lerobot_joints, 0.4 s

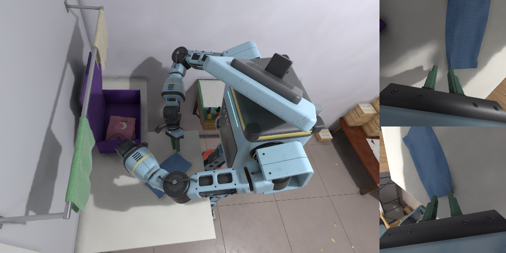R joints 69 45 -101 116 -105 43 40, 278 -74 60, -14 54 -83, 44 -72 -54, 26. L joints 77 3 -93 53 -98 90 -95, 461 51 58, -28 14 -95, -51 81 27, 26. Torso joints 512. Base. Camera 419 498 1139, -18 -54 -82, -98 12 13
{"right_j1.pos": 69.2, "right_j2.pos": 44.6, "right_j3.pos": -101.5, "right_j4.pos": 116.4, "right_j5.pos": -104.7, "right_j6.pos": 42.6, "right_j7.pos": 39.8, "right_grip.pos": 23, "left_j1.pos": 76.9, "left_j2.pos": 2.6, "left_j3.pos": -92.9, "left_j4.pos": 52.6, "left_j5.pos": -98.0, "left_j6.pos": 90.4, "left_j7.pos": -94.7, "left_grip.pos": 23, "t1.pos": 512.2, "forward.pos": 0.0, "left.pos": 0.0, "turn_left.pos": 0.0}

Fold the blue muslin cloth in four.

{"right_j1.pos": 74.1, "right_j2.pos": 42.3, "right_j3.pos": -102.7, "right_j4.pos": 119.7, "right_j5.pos": -110.7, "right_j6.pos": 48.5, "right_j7.pos": 45.5, "right_grip.pos": 26, "left_j1.pos": 77.4, "left_j2.pos": 8.9, "left_j3.pos": -89.8, "left_j4.pos": 61.0, "left_j5.pos": -96.0, "left_j6.pos": 88.9, "left_j7.pos": -90.5, "left_grip.pos": 26, "t1.pos": 512.7, "forward.pos": 0.0, "left.pos": -0.1, "turn_left.pos": 0.0}
